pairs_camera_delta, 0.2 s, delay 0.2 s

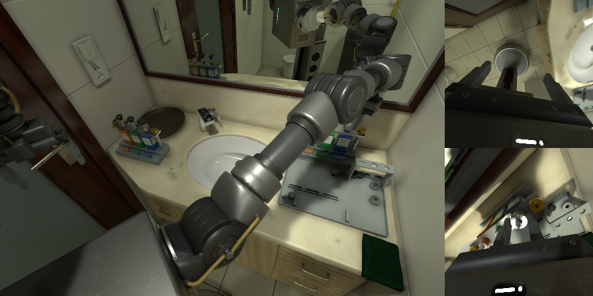R 468 -89 769, 9 70 71, 65 50 -57, 32. L -393 53 487, 9 70 71, 84 -44 33, 110. Base. Camera 690, -9 -70 -71

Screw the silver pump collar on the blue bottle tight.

R: position x=+0 y=+1 z=+0 rotation rx=+4.9 ry=+39.3 rz=+39.5 grip=-6 | L: position x=+0 y=+0 z=+0 | base forward=+0 left=+0 turn_left=+0.0
